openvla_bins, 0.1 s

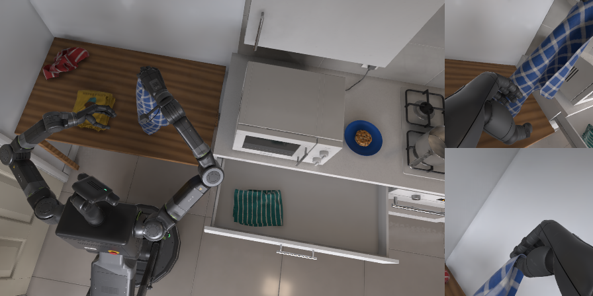R -319 -282 1253, -52 -39 76, -26 -77 -58, 0, tips 13 42 124, 21 50 125, 3 47 126, -13 47 122, -28 49 109. L -492 -121 1412, 82 42 40, -29 90 -33, 47, tips 15 -16 124, 21 -78 126, 4 -78 125, -13 -78 121, -28 -80 109. Base. Camera 2441, 5 -34 -94

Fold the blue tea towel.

128 128 128 128 128 128 0 128 128 128 128 128 128 128 128 128 128 128 128 128 128 128 128 128 128 128 128 128 123 128 128 128 128 128 128 128 128 128 128 128 128 128 128 128 128 128 128
